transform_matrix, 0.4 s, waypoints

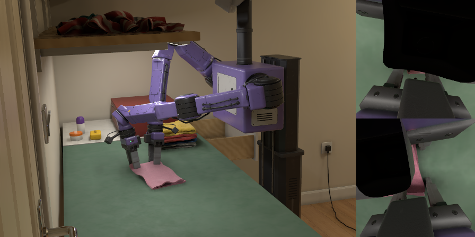R 414 -118 798, 12 15 -98, 14 -98 -13, 48. L 502 -102 798, -15 11 -98, -11 99 13, 51. Base. Camera 819 1683 1398, -27 -94 -22, -96 28 -4
right matrix: 0.983 0.142 0.117 0.414 0.124 -0.981 0.151 -0.118 0.136 -0.134 -0.982 0.798; gripper: 0.048
left matrix: -0.983 -0.106 -0.150 0.502 -0.124 0.986 0.113 -0.102 0.136 0.129 -0.982 0.798; gripper: 0.051
base: 0.000 0.000 0.000

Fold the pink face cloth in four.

right matrix: 0.983 0.142 0.118 0.415 0.123 -0.980 0.156 -0.117 0.138 -0.138 -0.981 0.796; gripper: 0.045
left matrix: -0.982 -0.104 -0.155 0.502 -0.123 0.985 0.118 -0.101 0.140 0.135 -0.981 0.795; gripper: 0.045
